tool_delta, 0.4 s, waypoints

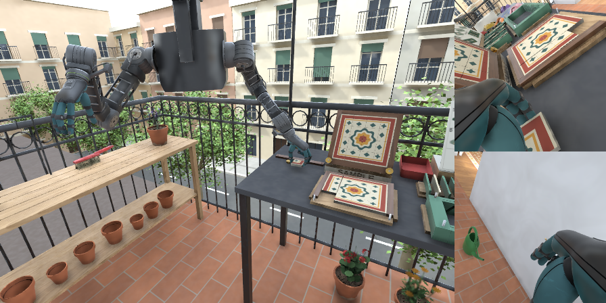R -461 158 693, 0 100 0, -8 0 -100, 96, tips 15 -12 123, 21 106 124, 4 106 125, -13 107 122. L 333 492 1060, 1 100 1, -82 0 57, 50, tips 15 -13 124, 24 -78 126, 6 -78 125, -10 -41 58. Base. Camera 533, -2 36 93, 100 6 0

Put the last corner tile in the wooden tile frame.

R500500500 L592504478500500500485t501485498i499507499m500508498r500499498 B500500500
